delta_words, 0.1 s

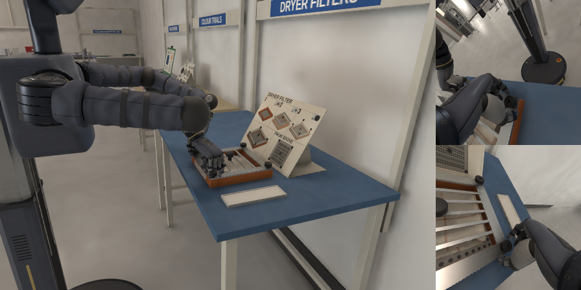R -17 469 953, 0 100 0, 87 0 -49, 26, tips 15 18 124, 15 76 126, 6 43 73, -10 41 65, -22 40 58. L -98 469 1169, 0 100 0, 47 0 88, 26, tips 16 -18 124, 15 -75 125, 6 -44 74, -10 -41 64, -22 -40 58. Base. Camera 1388, 0 36 93, 100 0 0

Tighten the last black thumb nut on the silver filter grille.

R up 12 tipaway 0 close 1t500500500i500500500m500500500r500500500l500500502 L right 1 up 12 near 1 ccw 1 close 1t500500500i500499500m500500500r500500501l501500501 B500500500
